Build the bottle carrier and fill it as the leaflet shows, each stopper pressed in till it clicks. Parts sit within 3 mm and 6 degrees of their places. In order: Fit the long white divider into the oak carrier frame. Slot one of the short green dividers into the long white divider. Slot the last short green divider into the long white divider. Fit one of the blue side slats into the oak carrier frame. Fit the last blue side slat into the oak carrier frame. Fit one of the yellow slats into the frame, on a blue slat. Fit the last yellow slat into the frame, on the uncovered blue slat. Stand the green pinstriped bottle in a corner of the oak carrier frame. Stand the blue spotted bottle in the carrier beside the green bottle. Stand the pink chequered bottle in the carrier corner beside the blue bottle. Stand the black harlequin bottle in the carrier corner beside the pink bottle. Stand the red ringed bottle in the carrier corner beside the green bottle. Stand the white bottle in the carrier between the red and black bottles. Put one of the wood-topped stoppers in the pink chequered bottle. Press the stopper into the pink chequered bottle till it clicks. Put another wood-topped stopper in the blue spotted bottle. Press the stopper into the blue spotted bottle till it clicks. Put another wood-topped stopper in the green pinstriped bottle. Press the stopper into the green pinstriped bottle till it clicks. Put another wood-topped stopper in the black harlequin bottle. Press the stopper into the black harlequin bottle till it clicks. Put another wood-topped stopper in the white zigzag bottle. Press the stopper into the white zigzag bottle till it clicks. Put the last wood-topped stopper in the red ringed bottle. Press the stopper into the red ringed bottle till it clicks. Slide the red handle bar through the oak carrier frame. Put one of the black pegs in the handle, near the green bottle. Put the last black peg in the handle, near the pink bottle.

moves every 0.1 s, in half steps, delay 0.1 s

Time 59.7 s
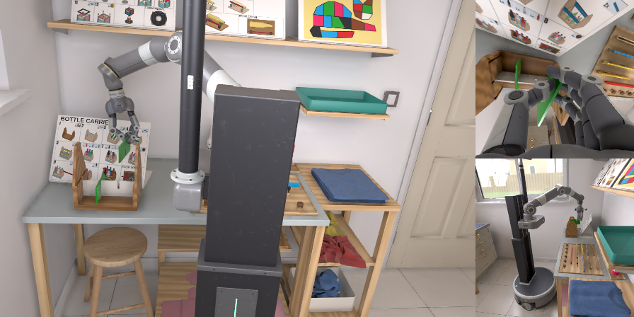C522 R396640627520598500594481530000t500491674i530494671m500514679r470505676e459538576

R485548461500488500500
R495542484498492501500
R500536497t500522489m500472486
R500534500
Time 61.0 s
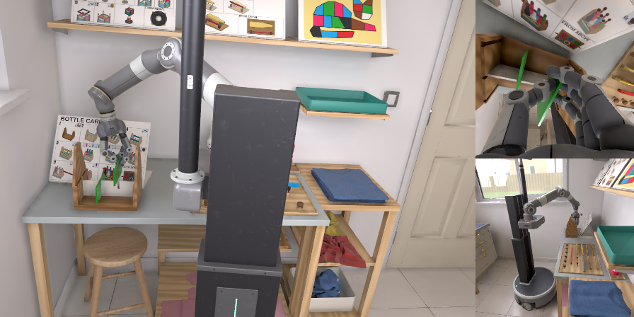C522 R391658617519598502590482539000t500491675i530494671m500514679r470505676e455544575

R497518500
R500524500
R503526500t500521489m500471485
R500526500
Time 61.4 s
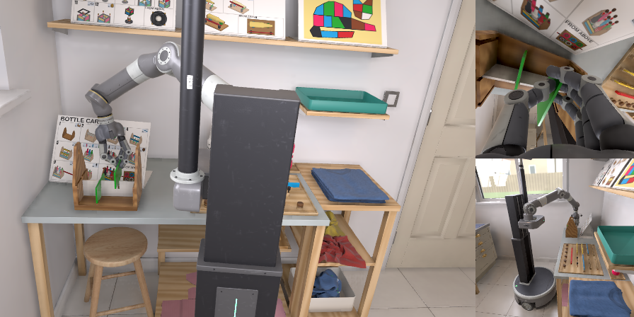C522 R391662617522597502588479542000t500491675i530494671m500514679r470505676e452548575

R499528498
R500528500
R500526500
R502526499
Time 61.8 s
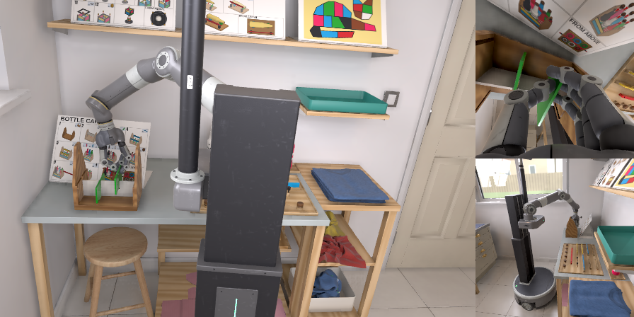C522 R391668617523597502588479542000t500491675i530494671m500514679r470505676e451551575

R500530500e500520507
R500534500e499526508
R502530499
R500518500
